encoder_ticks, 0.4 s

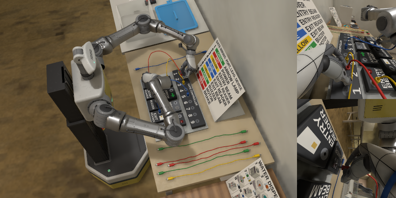R joints 67 43 -67 133 100 -37 -86, 401 112 887, 24 74 -63, -94 34 4, 1, tips 18 39 122, 19 64 123, 7 49 67, -11 47 59. L joints 79 44 -71 78 139 -72 -20, 600 53 884, -65 -14 -75, -25 97 3, 2, tips 18 -38 122, 19 -63 124, 7 -48 67, -11 -47 60. Torso joints 600. Base. Camera 315 -1079 2399, 2 56 -83, 97 -22 -13
2805,2538,1290,3564,3185,1622,1066,1,18,39,122,19,64,123,7,49,67,-11,47,59,2945,2548,1242,2934,3627,1225,1816,2,18,-38,122,19,-63,124,7,-48,67,-11,-47,60,600,0,0,2048

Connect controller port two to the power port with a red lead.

2799,2536,1285,3561,3180,1622,1061,0,20,49,118,21,54,119,7,49,67,-11,47,59,2941,2545,1241,2931,3622,1227,1813,0,19,-50,118,21,-50,118,7,-48,68,-11,-47,60,600,0,0,2048
